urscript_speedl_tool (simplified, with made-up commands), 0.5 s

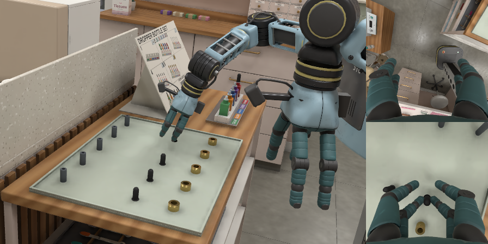R 18 536 1239, -34 94 3, 8 0 100, 29, tips 19 -22 131, 19 23 131, -19 13 132, -19 -13 133. L 192 297 582, 0 100 0, -6 0 100, 112, tips 19 66 131, 19 -66 131, -19 -66 131, -19 66 131. Base. Camera 1459, 4 38 93, 99 -10 0

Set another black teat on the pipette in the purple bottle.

right: speedl(in_tool([-0.037, 0.192, -0.117, -0.06, 0.00, 0.17]), a=5)
right: rq_move(189)
right: set_thumb([0.000, 0.000, 0.000])
right: set_index([0.000, 0.000, 0.000])
right: set_middle([0.000, 0.000, 0.000])
right: set_ring([0.000, 0.000, 0.000])
left: speedl(in_tool([-0.001, 0.001, -0.001, 0.00, 0.00, 0.00]), a=5)
left: rq_move(0)
left: set_thumb([0.000, 0.000, 0.000])
left: set_index([0.000, 0.000, 0.000])
left: set_middle([0.000, 0.000, 0.000])
left: set_ring([0.000, 0.000, 0.000])
set_base([0.000, 0.000, 0.000])
